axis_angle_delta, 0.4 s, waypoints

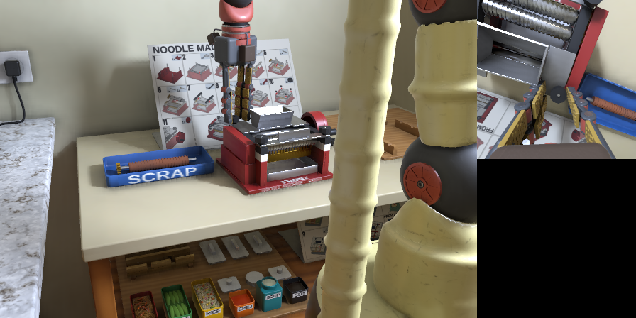R 600 110 133, 0 1 -100, -43 90 1, 34. Camera -359 430 432, 87 -30 -38, -32 -95 0

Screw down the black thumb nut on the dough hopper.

position: 0.0 -0.1 0.0; rotation: 0.00 0.00 1.00 42.7; gripper: 3.4
